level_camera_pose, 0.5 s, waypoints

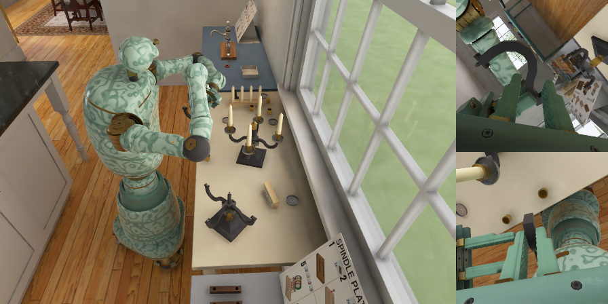R -105 719 1024, 7 98 20, -30 21 -93, 12. L -115 739 1073, -30 21 -93, 77 63 -10, 26. Base. Camera 1023, 0 68 74, 100 0 0
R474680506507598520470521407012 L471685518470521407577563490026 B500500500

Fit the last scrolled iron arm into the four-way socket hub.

R486688480505599515424514437000 L476679555474556421584553510026
